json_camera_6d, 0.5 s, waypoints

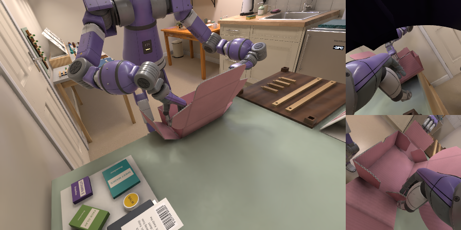R 7 29 687, 3 93 38, 85 -22 47, 18, tips 15 31 124, 21 65 125, 4 63 125, -13 60 122. L 285 -152 878, -29 91 29, 79 6 61, 42, tips 15 -18 124, 21 -75 125, 4 -75 125, -12 -76 122. Base. Camera 1261, -14 -82 -56
{"right": {"position": [0.007, 0.029, 0.687], "rotation": [-0.518, -0.308, 0.798, 0.855, -0.218, 0.471], "gripper": 0.018, "thumb": [0.015, 0.031, 0.124], "index": [0.021, 0.065, 0.125], "middle": [0.004, 0.063, 0.125], "ring": [-0.013, 0.060, 0.122]}, "left": {"position": [0.285, -0.152, 0.878], "rotation": [-0.540, -0.412, 0.734, 0.789, 0.058, 0.612], "gripper": 0.042, "thumb": [0.015, -0.018, 0.124], "index": [0.021, -0.075, 0.125], "middle": [0.004, -0.075, 0.125], "ring": [-0.012, -0.076, 0.122]}, "base": [0.000, 0.000, 0.000]}

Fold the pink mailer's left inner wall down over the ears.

{"right": {"position": [0.006, 0.029, 0.687], "rotation": [-0.518, -0.308, 0.798, 0.855, -0.217, 0.471], "gripper": 0.006, "thumb": [0.014, 0.033, 0.124], "index": [0.021, 0.057, 0.125], "middle": [0.004, 0.054, 0.125], "ring": [-0.013, 0.054, 0.121]}, "left": {"position": [0.285, -0.152, 0.878], "rotation": [-0.540, -0.412, 0.734, 0.789, 0.058, 0.612], "gripper": 0.042, "thumb": [0.015, -0.017, 0.124], "index": [0.021, -0.075, 0.125], "middle": [0.004, -0.075, 0.126], "ring": [-0.012, -0.076, 0.122]}, "base": [0.000, 0.000, 0.000]}
